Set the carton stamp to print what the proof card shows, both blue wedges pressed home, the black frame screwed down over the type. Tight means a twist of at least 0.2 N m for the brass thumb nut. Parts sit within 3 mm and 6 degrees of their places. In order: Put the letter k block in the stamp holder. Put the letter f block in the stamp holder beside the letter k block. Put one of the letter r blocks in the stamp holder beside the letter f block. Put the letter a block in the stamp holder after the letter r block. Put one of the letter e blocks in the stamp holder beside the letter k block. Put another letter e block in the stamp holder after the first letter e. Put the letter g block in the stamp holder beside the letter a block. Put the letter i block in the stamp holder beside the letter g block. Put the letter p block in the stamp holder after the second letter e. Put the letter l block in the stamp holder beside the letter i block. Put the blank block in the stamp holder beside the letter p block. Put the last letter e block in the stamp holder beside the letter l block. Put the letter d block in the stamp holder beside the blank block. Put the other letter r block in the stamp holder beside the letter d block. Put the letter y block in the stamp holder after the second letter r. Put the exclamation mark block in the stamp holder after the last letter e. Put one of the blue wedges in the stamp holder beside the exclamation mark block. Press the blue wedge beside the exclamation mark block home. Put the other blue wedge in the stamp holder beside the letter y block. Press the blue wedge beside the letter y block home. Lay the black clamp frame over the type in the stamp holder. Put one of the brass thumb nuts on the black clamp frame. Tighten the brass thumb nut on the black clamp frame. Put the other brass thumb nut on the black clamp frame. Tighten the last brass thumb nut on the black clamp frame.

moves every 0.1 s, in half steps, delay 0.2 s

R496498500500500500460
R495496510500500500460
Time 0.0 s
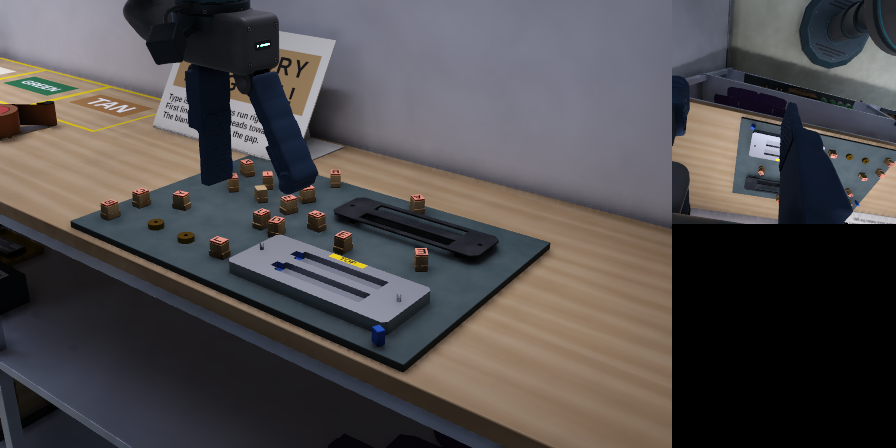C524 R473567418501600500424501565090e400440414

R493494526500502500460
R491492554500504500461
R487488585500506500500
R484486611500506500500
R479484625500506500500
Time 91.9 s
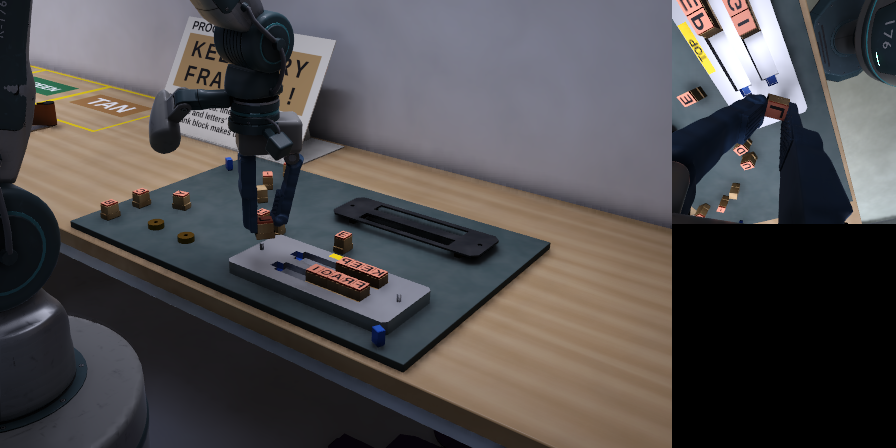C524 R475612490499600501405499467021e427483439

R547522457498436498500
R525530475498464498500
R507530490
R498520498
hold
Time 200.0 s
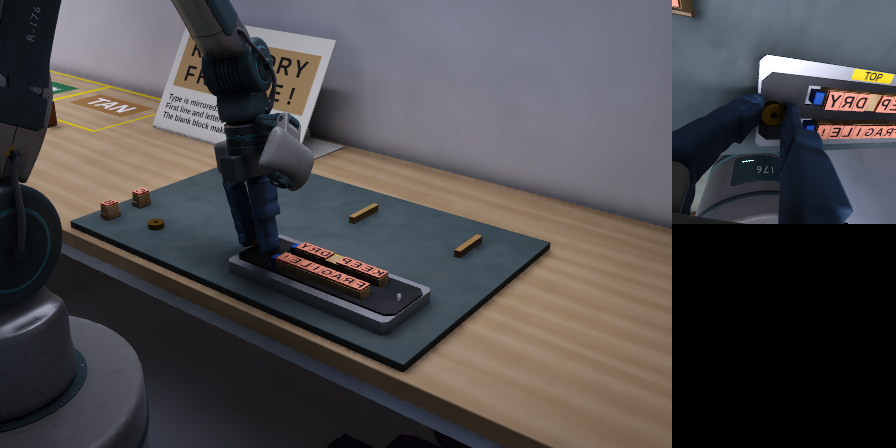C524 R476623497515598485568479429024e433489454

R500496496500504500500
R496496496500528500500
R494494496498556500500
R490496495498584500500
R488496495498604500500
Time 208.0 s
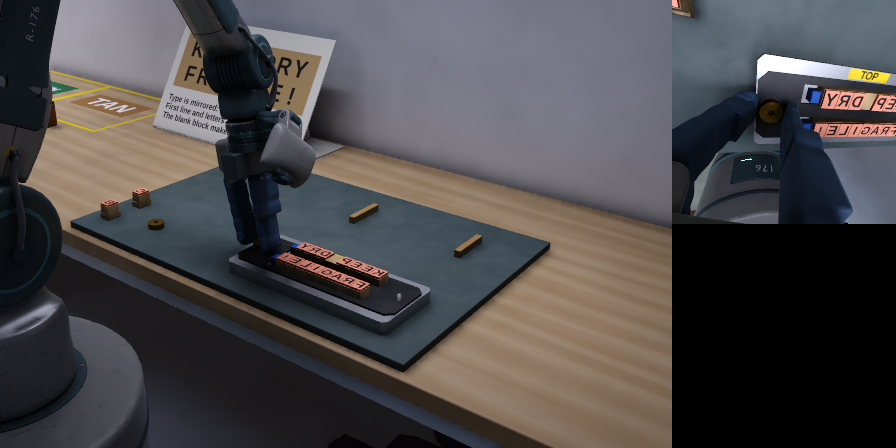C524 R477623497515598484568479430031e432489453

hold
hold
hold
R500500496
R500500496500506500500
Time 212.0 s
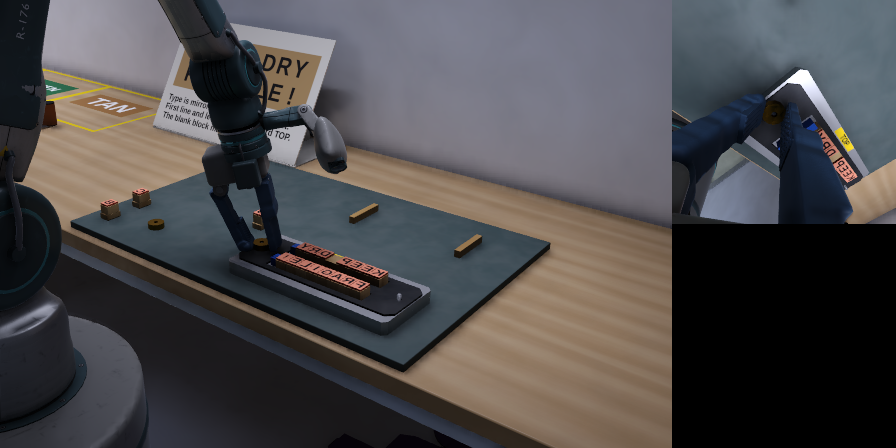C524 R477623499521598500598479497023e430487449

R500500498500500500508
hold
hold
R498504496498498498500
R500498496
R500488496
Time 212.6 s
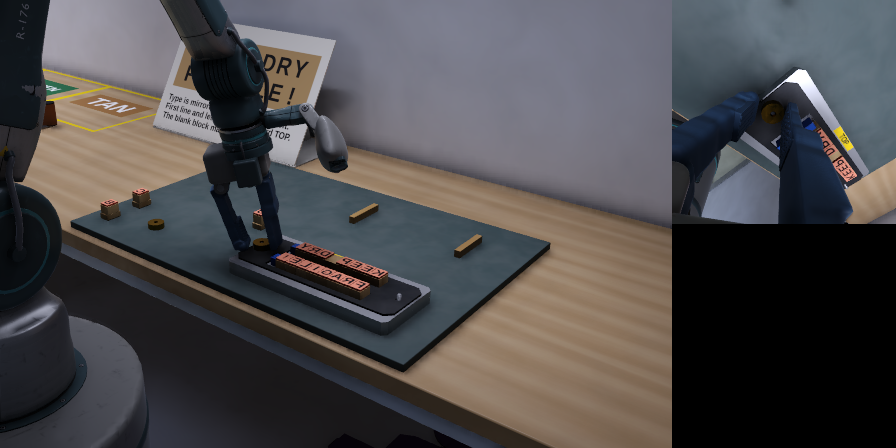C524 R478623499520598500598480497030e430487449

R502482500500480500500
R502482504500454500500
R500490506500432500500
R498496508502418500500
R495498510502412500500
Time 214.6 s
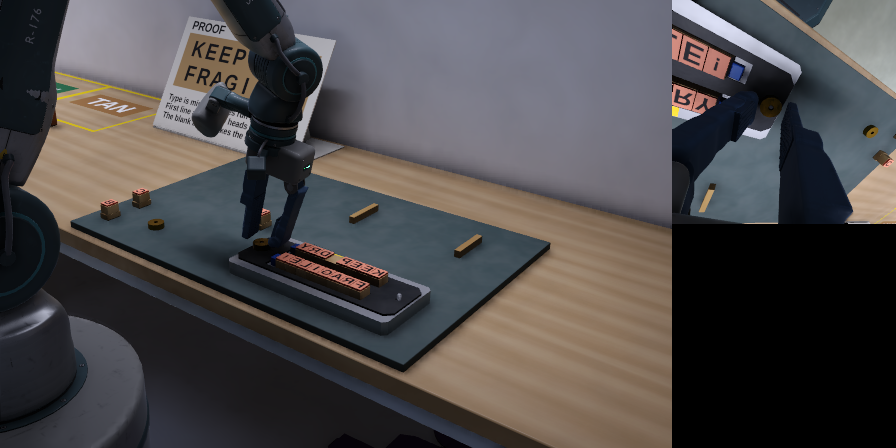C524 R471620501480598507408479534031e438488449

R503498484500390500500
R507498484500390500500
R509498486500388500500
R509498488500388500500
R511498491500390500500
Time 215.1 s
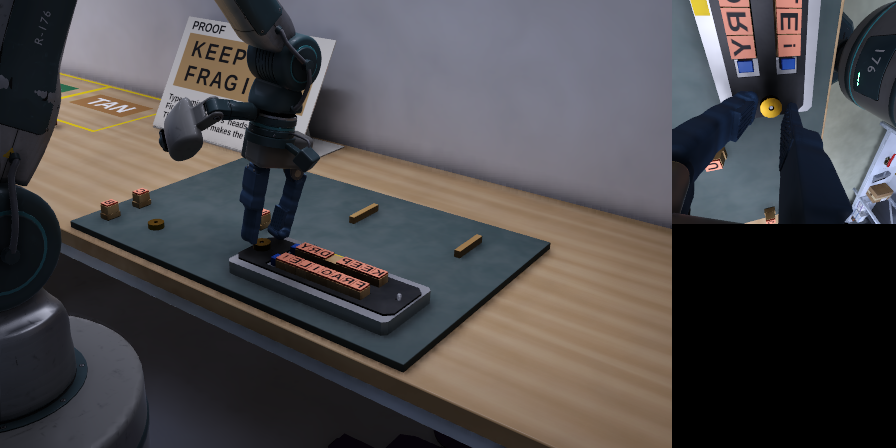C524 R471620497484598487424479438031e438490453

R514498493500390500500
R514498497500388500500
R514498501500390498500
R512500503500402498500
R510504503500420500500
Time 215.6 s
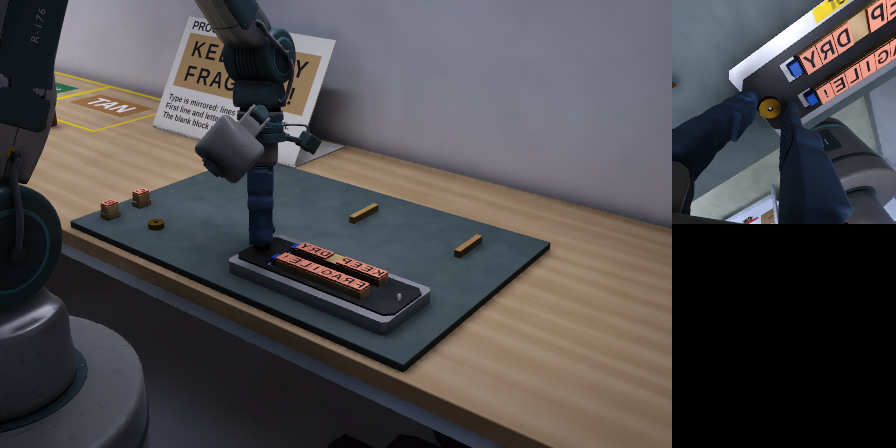C524 R475620496503598479516479403031e434489454

R504504500500450500500
hold
R500498500
hold
hold
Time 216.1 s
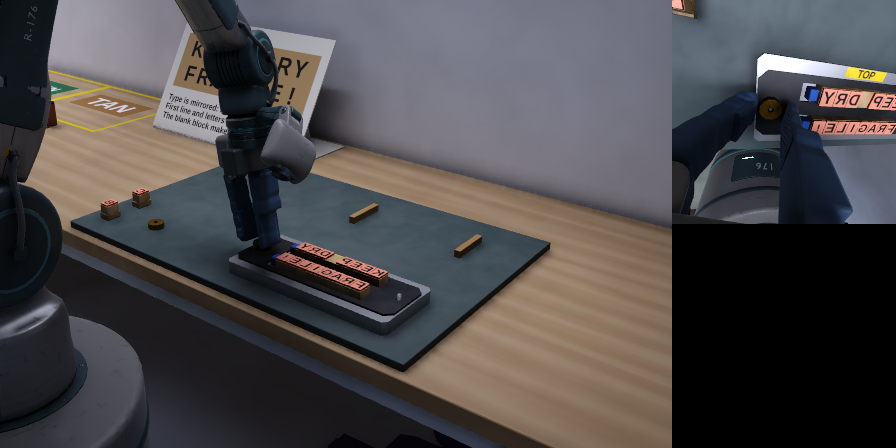C524 R477621496514598485568479430031e432488452

R498504498
R498512498
R498512500
R498508500500500500469
hold
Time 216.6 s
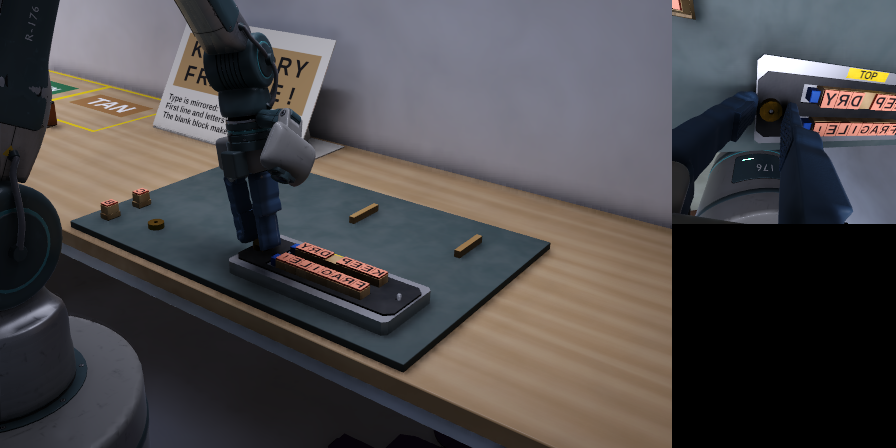C524 R477622497514598484567479429031e433489454

hold
hold
hold
R498500496500520498500
R494498496500548498500
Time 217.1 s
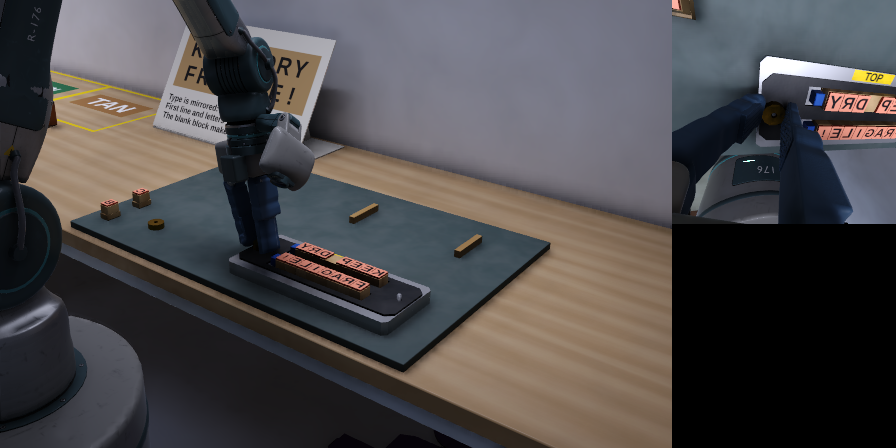C524 R476624497514598485567479429023e433489454

R490498495498578500500
R488498495496598500500
R486498497498610500500
R486500501498612500500
R488500503500612500500
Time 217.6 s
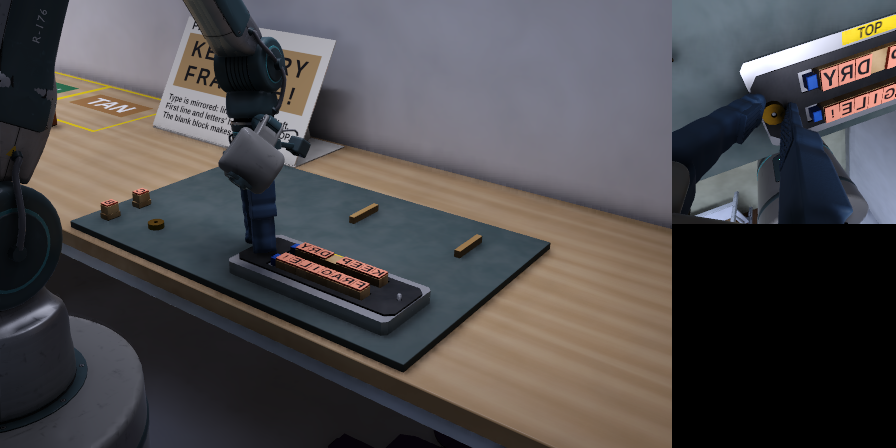C524 R475623496505598480523479405023e435490456

R488500507500612500500
R489500509500614500500
R491500512500614500500
R493500514500612500500
R497500514500612500500
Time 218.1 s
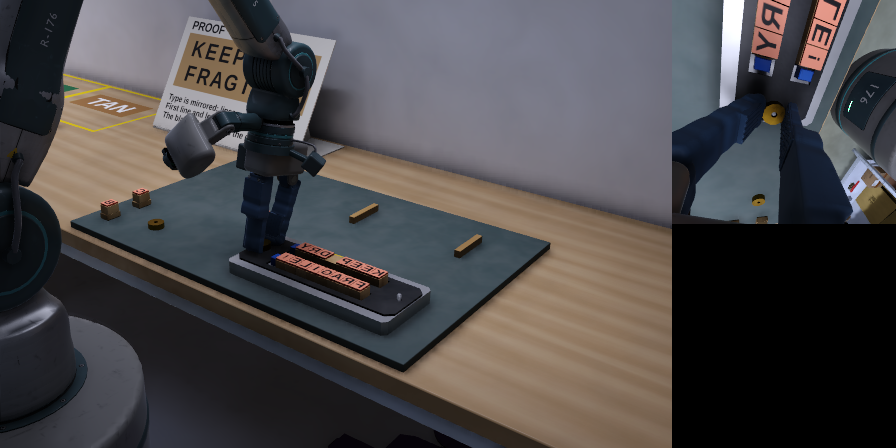C524 R472623497485598485429479432023e440492456

R499500514500612500500
R503500514498612500500
R507500512498612500500
R509500511500612500500
R510500507500600498500
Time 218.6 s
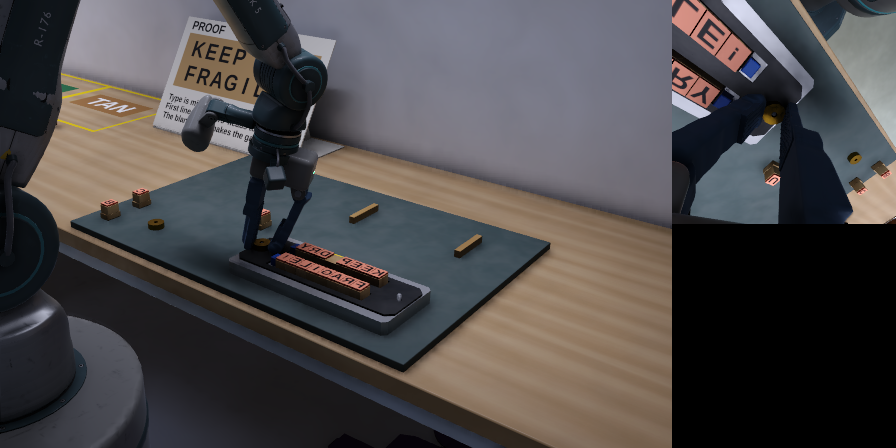C524 R471623500480598506406479527023e440490451

R510500505500582498500
R506500502500552498500
R504500500500524498500
R502502498500508500500
hold
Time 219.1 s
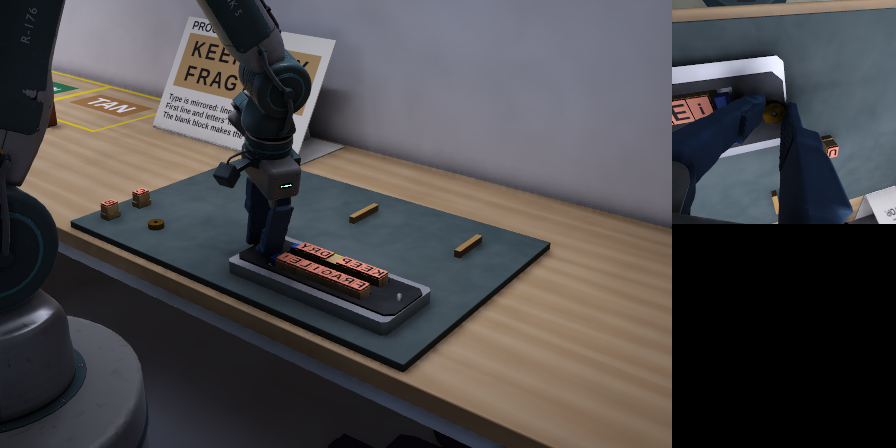C524 R473623502489598519453479586023e437488447

hold
R502502498500522498500
R504502498500538498500
R502502498500530500500
hold
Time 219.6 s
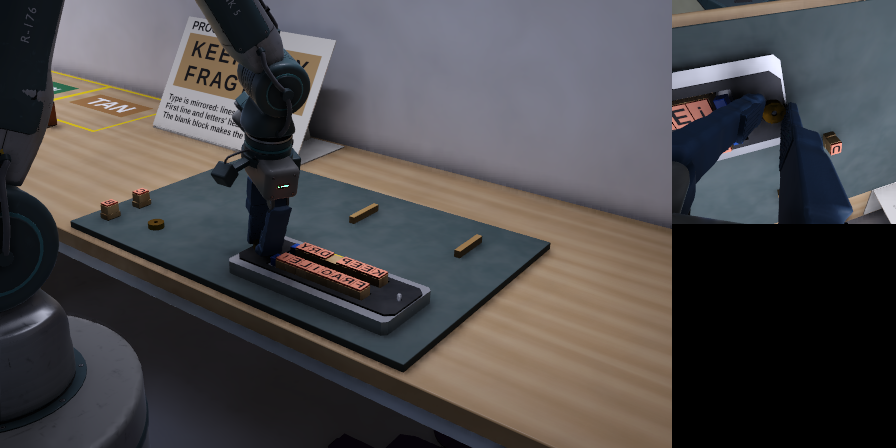C524 R473623503491598519460479589024e437487446

hold
R500502496500502500510
R500502496500502500503
hold
R498498496
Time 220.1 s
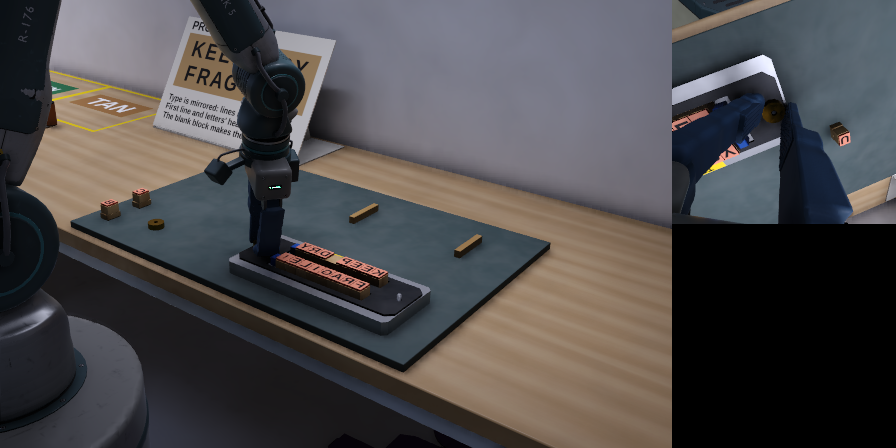C524 R474623503493598521471478593024e436487446

R498494498
R498480498
R492468500500494498506
R469460514500472498500
R440460529500450500500
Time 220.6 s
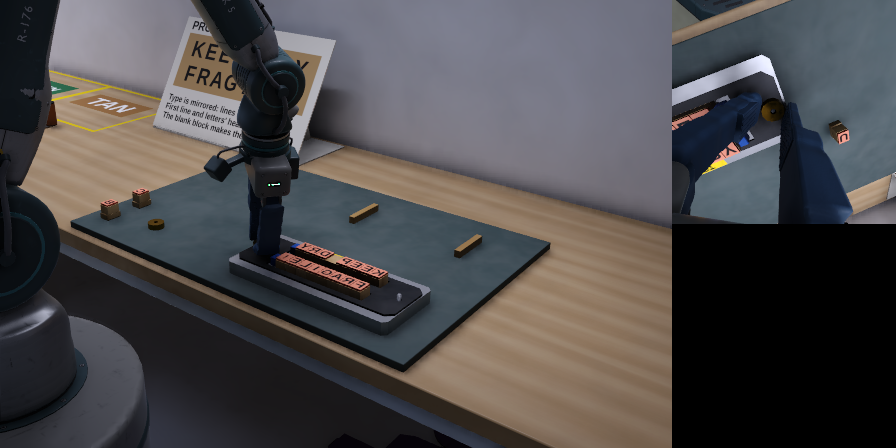C524 R474621503493598521472478594027e435486445

R415474543500430500500
R399488548500416500500
R393498552500410502500
R393500552500408504500
R395498552502408504500
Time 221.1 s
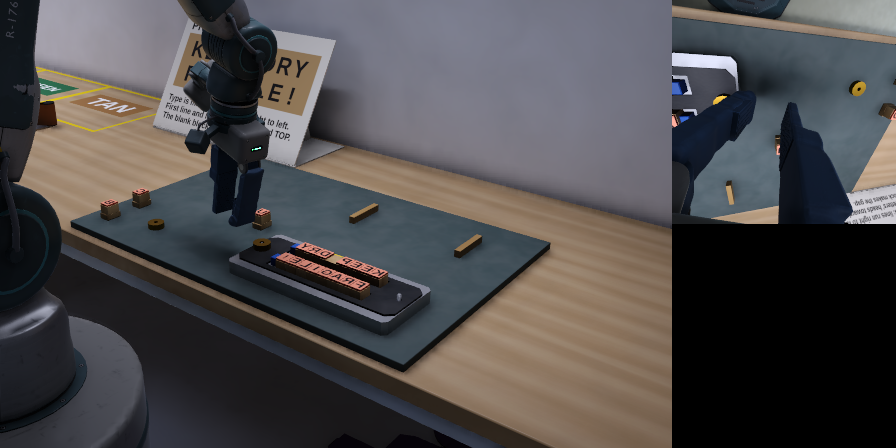C524 R457614511486598515431480569033e428485445

R397500548502412502500
R409516541502424502500
R428532534500440504500
R461538518500466504500
R488532505502488502500
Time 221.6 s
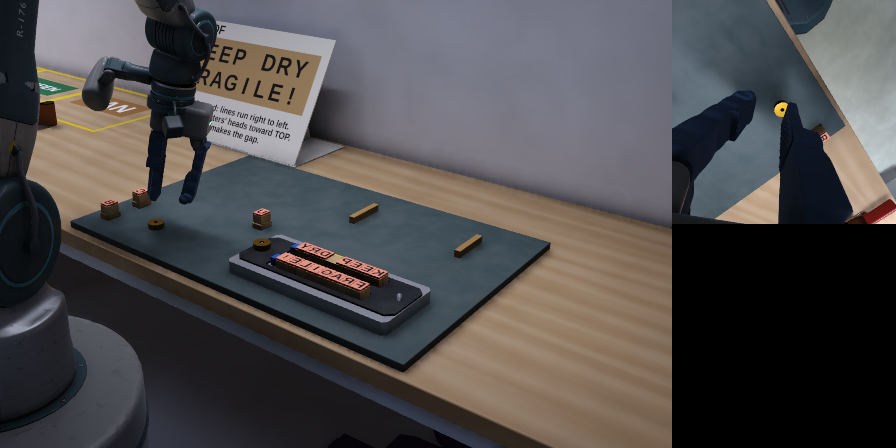C524 R431615525480598500402480499033e422488458

R500518496502498502500
hold
hold
hold
R498508498
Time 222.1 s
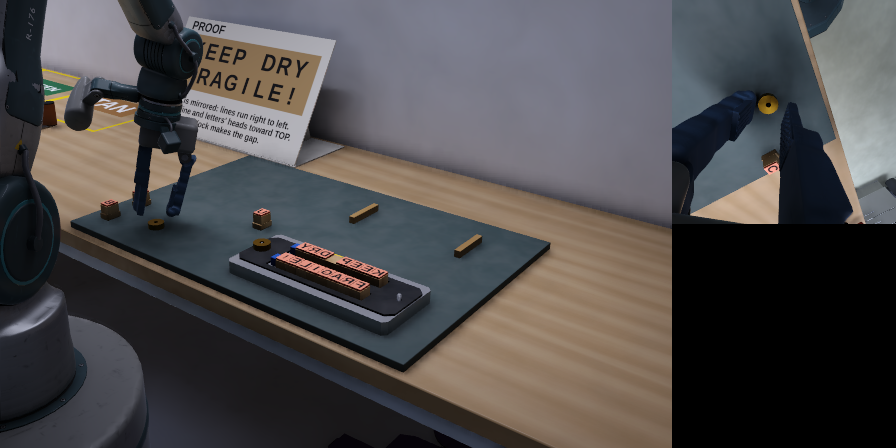C524 R426622528479598496404479484033e422492465

R498520496500502500500
R498526496500504500500
R498524498
R498518498
R498514498
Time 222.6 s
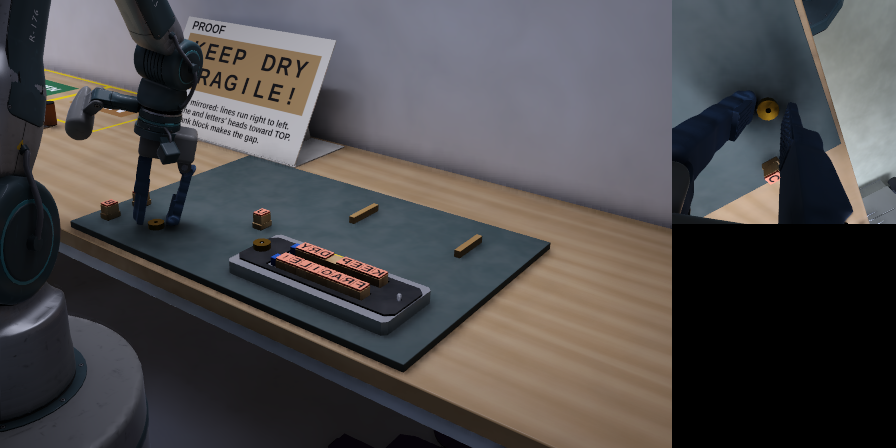C524 R425627528479598496403479486033e423493468

hold
R498510498500500502468
hold
hold
hold
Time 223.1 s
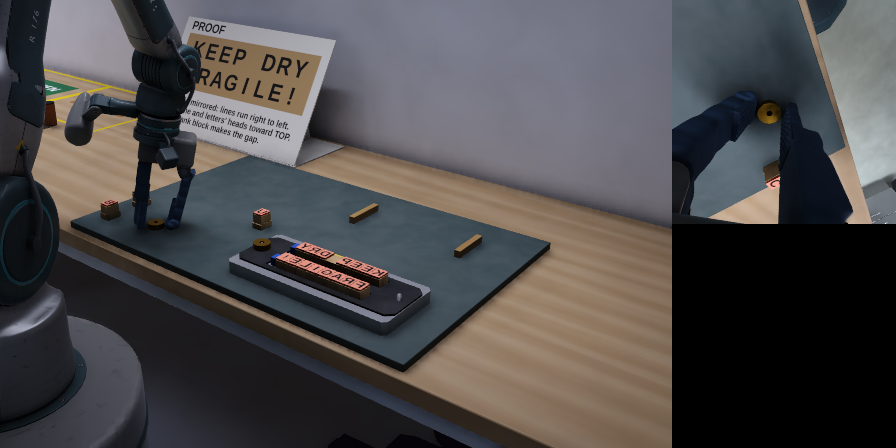C524 R425628528480598498403480486030e423494469

hold
hold
R496490496
R498470496
R506434492500496500500
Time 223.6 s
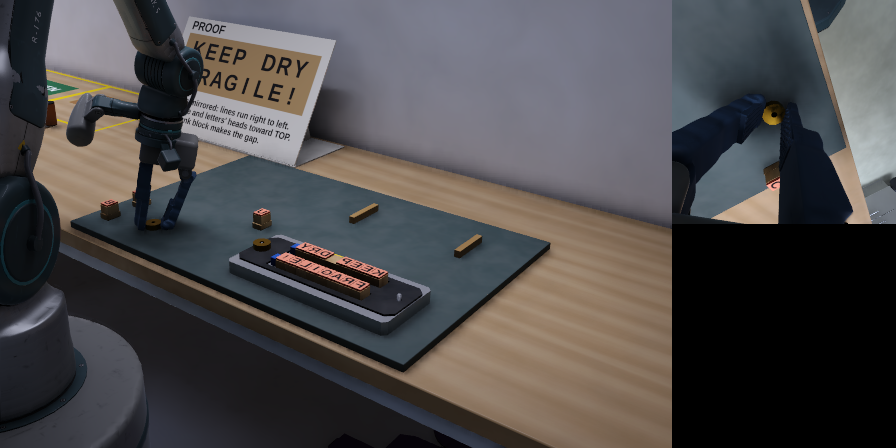C524 R425629528479598497403479486023e423494469

R521412483500488500500
R554430459500470500500
R586466439500452500500
R602490428498444500500
R604496426498442500500
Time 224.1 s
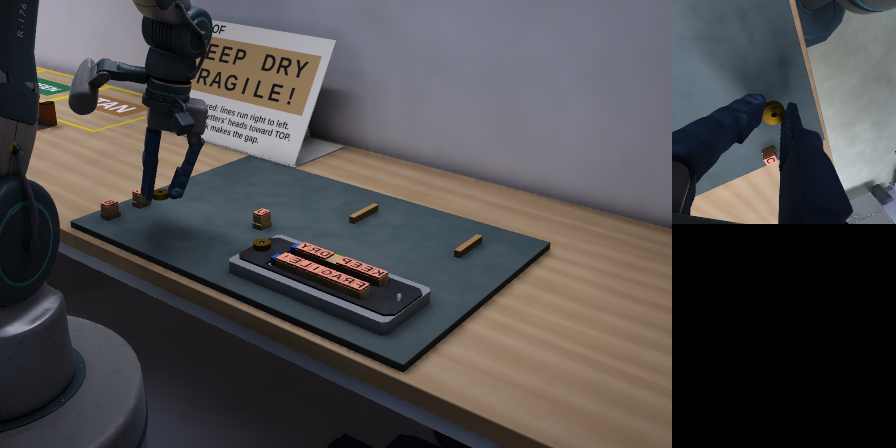C524 R433614522480598495407479471023e422489458

R605498424498442498500
R605498424498440498500
R604498426498440498500
R606500426498442498500
R606500426498442496500
